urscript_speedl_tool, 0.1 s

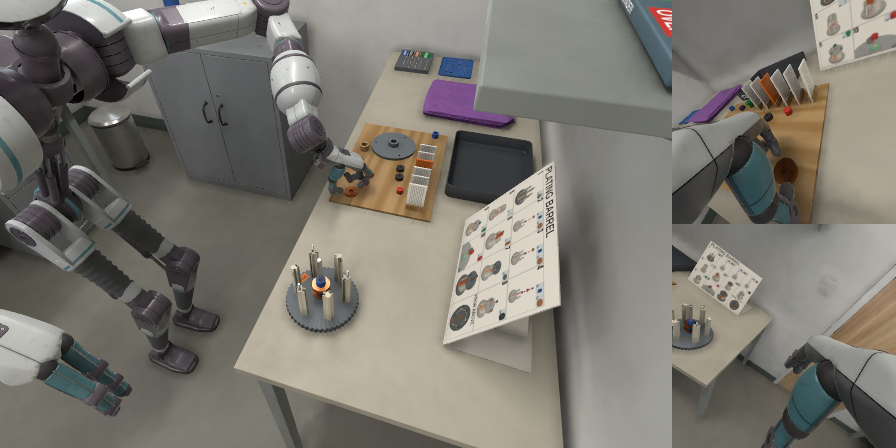R -361 504 193, 0 100 0, 96 0 -27, 119, tips 21 -14 152, 30 130 154, 6 130 155. L 32 823 913, 3 100 -4, -94 2 -35, 30, tips 24 -23 134, 24 -93 136, 9 -54 93. Base. Camera 844, -1 73 68, 100 2 0

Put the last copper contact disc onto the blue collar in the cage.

speedl(in_tool([0.000, 0.000, 0.000, 0.00, 0.00, 0.00]), a=5) # right
rq_move(0) # right
set_thumb([0.000, 0.000, 0.000]) # right
set_index([0.000, 0.000, 0.000]) # right
set_middle([0.000, 0.000, 0.000]) # right
speedl(in_tool([-0.001, 0.002, 0.031, 0.00, 0.00, 0.00]), a=5) # left
rq_move(202) # left
set_thumb([0.000, -0.030, 0.000]) # left
set_index([0.010, 0.040, 0.000]) # left
set_middle([0.000, 0.000, 0.000]) # left
set_base([0.000, 0.000, 0.00])
